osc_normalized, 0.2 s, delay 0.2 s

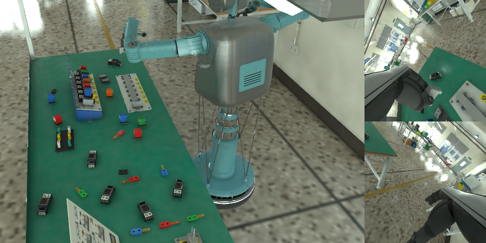R 407 -390 1076, 0 0 -100, 100 0 0, 96, tips 15 -12 123, 21 106 124, 4 106 125. L 599 380 1002, 7 25 -97, -97 26 0, 11, tips 15 -34 124, 20 -60 125, 4 -60 125. Base. Camera -1355 1242 1993, 67 -45 -59, -54 -84 3

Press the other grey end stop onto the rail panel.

[0.000, 0.000, 0.000, 0.000, 0.000, 0.000, -1.00, 0.000, 0.000, 0.000, 0.000, 0.000, 0.000, 0.000, 0.000, 0.000, 0.000, 0.001, -0.260, 0.000, 0.000, 0.000, 1.00, 0.000, 0.000, 0.000, 0.000, 0.000, 0.000, 0.000, 0.000, 0.000, 0.000, 0.000, 0.000]
